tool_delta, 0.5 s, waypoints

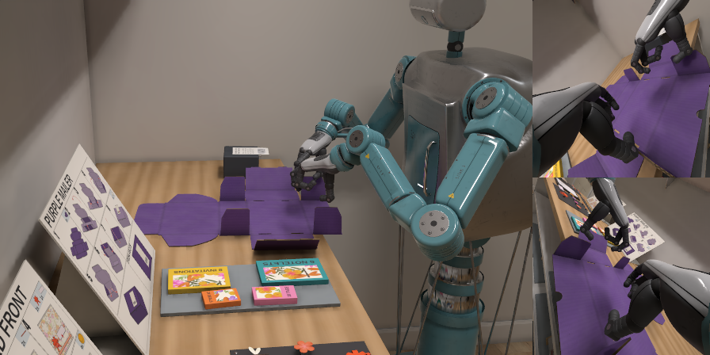R 122 543 1581, -17 97 -19, -67 -25 -70, 33, tips 16 14 109, 15 80 109, 6 44 74. L 118 535 1433, -16 98 15, 86 21 -46, 33, tips 16 -14 109, 16 -80 110, 6 -44 74. Base. Camera 627, 1 32 95, 100 -2 0

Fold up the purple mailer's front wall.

R550517529497502493501t500500500i500500500m499500500 L433506489488509434499t500500501i500500500m500500500 B500500500
